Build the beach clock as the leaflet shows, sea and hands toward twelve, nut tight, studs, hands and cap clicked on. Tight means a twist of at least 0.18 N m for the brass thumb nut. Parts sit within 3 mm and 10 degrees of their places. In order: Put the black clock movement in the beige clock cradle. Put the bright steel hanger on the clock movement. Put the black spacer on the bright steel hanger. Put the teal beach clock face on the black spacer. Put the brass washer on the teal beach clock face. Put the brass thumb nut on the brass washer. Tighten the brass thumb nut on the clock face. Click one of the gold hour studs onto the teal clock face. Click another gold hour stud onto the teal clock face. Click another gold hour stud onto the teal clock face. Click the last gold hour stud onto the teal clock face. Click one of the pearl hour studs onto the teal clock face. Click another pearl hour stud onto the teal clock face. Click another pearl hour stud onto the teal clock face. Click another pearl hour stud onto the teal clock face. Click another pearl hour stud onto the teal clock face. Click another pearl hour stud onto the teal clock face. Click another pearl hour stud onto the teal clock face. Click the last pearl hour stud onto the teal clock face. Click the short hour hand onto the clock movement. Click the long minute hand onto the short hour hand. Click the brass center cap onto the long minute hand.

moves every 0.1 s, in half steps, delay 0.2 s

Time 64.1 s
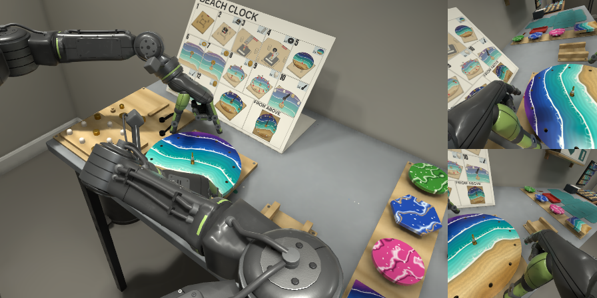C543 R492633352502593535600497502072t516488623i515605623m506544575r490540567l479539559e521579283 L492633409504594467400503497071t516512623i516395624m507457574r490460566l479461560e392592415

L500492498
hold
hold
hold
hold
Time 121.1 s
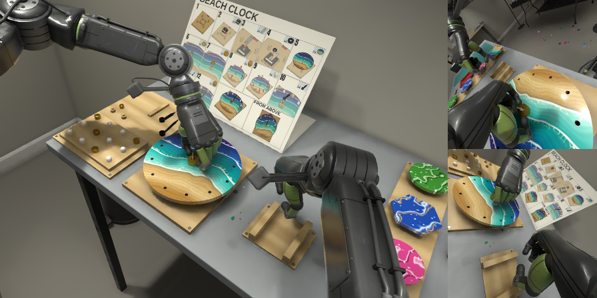C543 R536626347500600500487500599010t517529606i517565607m506543574r490540566l478539560e528579249 L492637381499600501430499571015t517474606i517432608m507457574r490460566l479461559e405568410

L498496500500456498500
L498498500502464500500
L498498498500468500500
L498498500500468500500
L496496499500466500500e526444456
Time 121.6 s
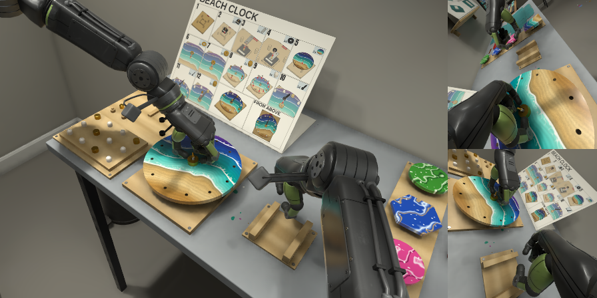C543 R536626347500600500487500599010t517529606i517565607m506543574r490540566l478539560e528579249 L492637381500600500404500528015t517474606i517432608m507457574r490460566l479461559e405551403

L496496499500466500500e517468470
L496498499500464500500e510488486
L498498500500462500500e504502499
L498498498500462498500e500516512
L498500500500460500500e499526520
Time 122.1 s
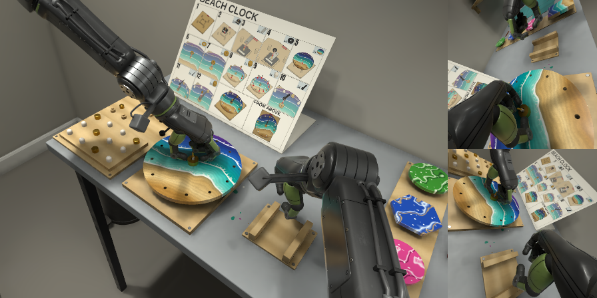C543 R536626347500600500487500599010t517529606i517565607m506543574r490540566l478539560e528579249 L491637381499600500400499496015t517474606i517432608m507457574r490460566l479461559e409543396

L498498500500460500500e503530519
L496498497500440500500e515542519
L496498497500414500500i500502500e536552514
L496498499500398500500i500505500
L498500498502396500500
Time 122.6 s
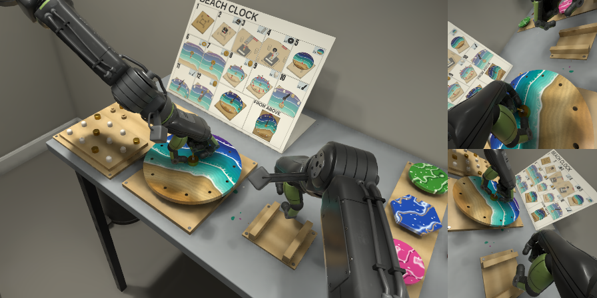C543 R536626347500600500487500599010t517529606i517565607m506543574r490540566l478539560e528579249 L491637381499600499413499450015t517474606i517432608m507457574r490460566l479461559e412552401

L499500496502424500500i500505500
Li501505500
L498500500500526500500t500498499i500502499
L498498502500576500500t501495499i501504498m500500498r500500498l500500499e444500535
L498498502500602502500t501492497i501506496m500500497r500500497l501500497
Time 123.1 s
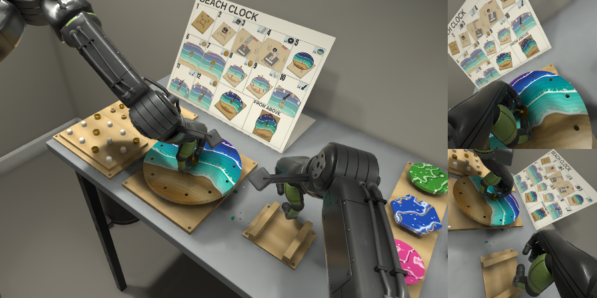C543 R536626347500600500487500599010t517529606i517565607m506543574r490540566l478539560e528579249 L491637381500600500456500410012t517474606i518437608m507457574r490460566l479461559e421554397

L498498502500608502500t500492497i501507496m500500497e424514542
L500500502500594500500m500500497r500500497l501499497e443508527
L500500502500574498500m500500497r500500497l501500498e466498511
L500500502498562498500m500500497l500500498
L502500502498558500500m500500497r499500497l500500498
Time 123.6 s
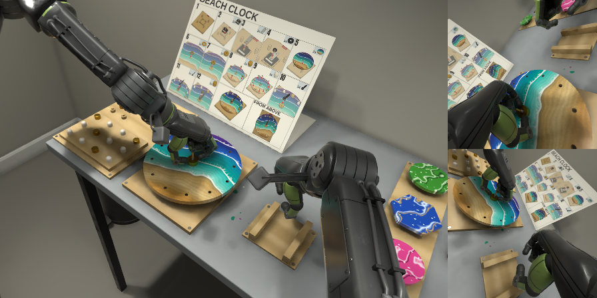C543 R536626347500600500487500599010t517529606i517565607m506543574r490540566l478539560e528579249 L491637381499600500403499476011t518472607i518436608m507456570r491460562l479460556e405555405

L502500502500556500500e486540522
L502500500500556498500m500500497r500499497l500499498e485572532
L502500500498556500500e489586531
L502500500498558500500e496590524
L500502498498570500500m500499498r499499498l500499498e510600516
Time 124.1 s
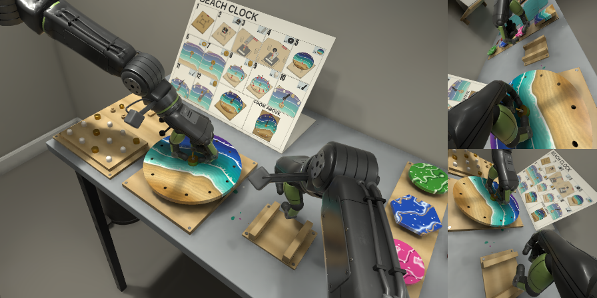C543 R536626347500600500487500599010t517529606i517565607m506543574r490540566l478539560e528579249 L491636381500600501404499529011t518472607i518436608m507456566r490459558l479460553e401567411

L500502498498582500500e532600503
L500502498498592500500
L500502498498602500500t498494497m500499499r500498499
L501502496498608500500
L499502496498608502500e600508450
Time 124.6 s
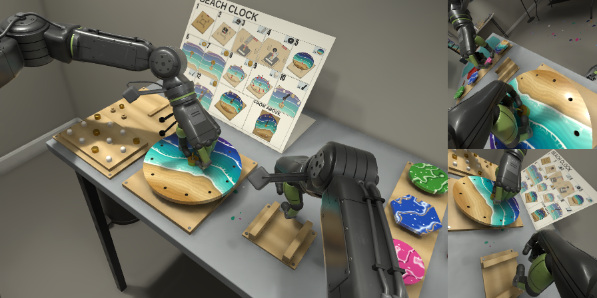C543 R536626347500600500487500599010t517529606i517565607m506543574r490540566l478539560e528579249 L492636381500600501450499586011t518472607i518436608m507455563r490458556l478459551e411587410

L499502496498608502500e601492440
L499502496500610500500
L497502495500608500500
L496500497500602502500e570488432
L496500497500602502500e559458435
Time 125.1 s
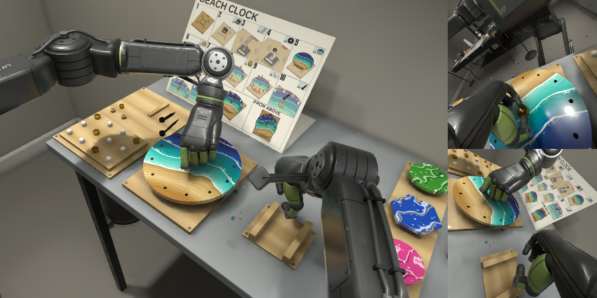C543 R536626347500600500487500599010t517529606i517565607m506543574r490540566l478539560e528579249 L492636381501600501547499588011t518471606i518436607m507455563r490457556l478459551e435587395

L496500497500606500500e544442442
L496500497500588500500e529458458
L496500497500546500500
hold
L498500500500502500500
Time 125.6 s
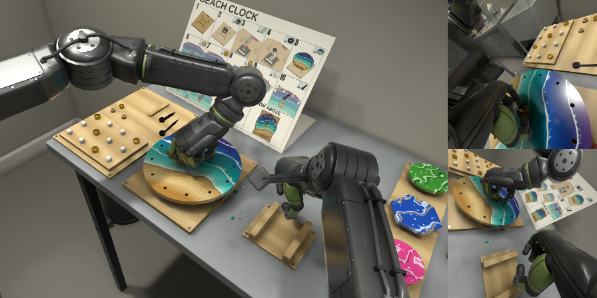C543 R536626347500600500487500599010t517529606i517565607m506543574r490540566l478539560e528579249 L491637380500600500598500522011t517471606i518436608m507455563r490457556l478459551e444577385

hold
hold
Lt499497498i501505498
Lt500499500i500501500
Lt500502500i500498500
Lt500503500i500497500
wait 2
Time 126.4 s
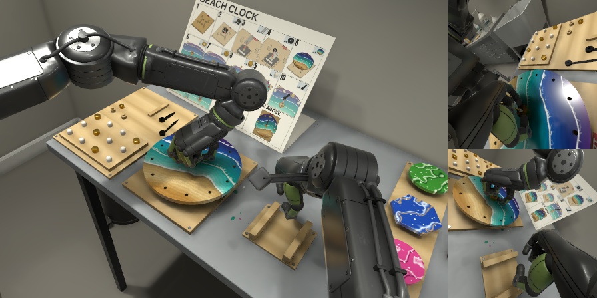C543 R536626347500600500487500599010t517529606i517565607m506543574r490540566l478539560e528579249 L491637381500600500598500519013t517472606i517434608m507455563r490457556l478459551e445577384

L498496500500480500500m500501503r500501502l500501501
L498496500500436500500m500501506r500504504l500502505e492510513
L498498502500404500500r500501505
L498500502500394500500m500500506r500501503e460510548
L498500502500392500500m500500505r500499505l501500502
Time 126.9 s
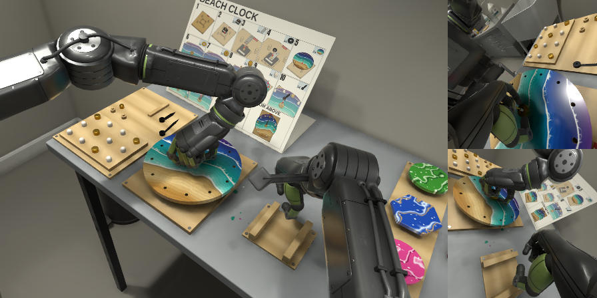C543 R536626347500600501487499599010t517529606i517565607m506543574r490540566l478539560e528579249 L492637380500600501587500549015t517474606i518432608m507456567r490459558l478460554e442579388

L500496502500390498500m500501505l501500502e428492565
L500496502498390498500
L498496502498392498500r500500502l500500502e409478558
L497496504498392498500l500500502
L497496504500392498500r500501501e411462536
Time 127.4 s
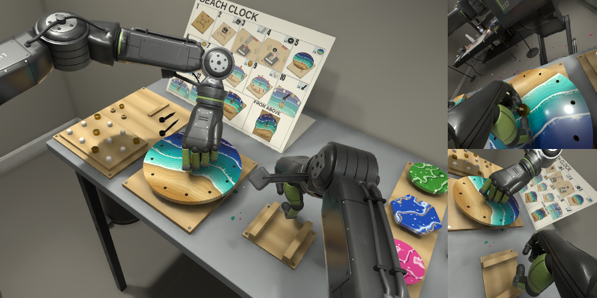C543 R536626347500600500487500599010t517529606i517565607m506543574r490540566l478539560e528579249 L492637381500600501504499600015t517474606i518432608m507457574r490459564l479461557e422576404

L496496501500394498500r500501501
L496496499500400498500e445432503
L496496499500410498500
L498496500500434498500
L498498498500458498500e507438469
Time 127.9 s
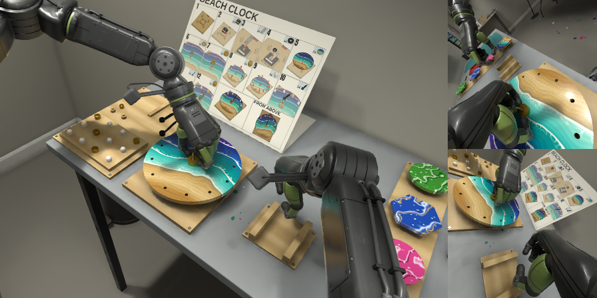C543 R536626347500600500487500599010t517529606i517565607m506543574r490540566l478539560e528579249 L492637381499600501419499559015t517474606i518432608m507457574r490460566l478461559e405560408

L498498500500468498500
L498496500500468498500
L496496499500468500500e518456464
L496498499500470500500e509478481
L496498499500468500500e506490491
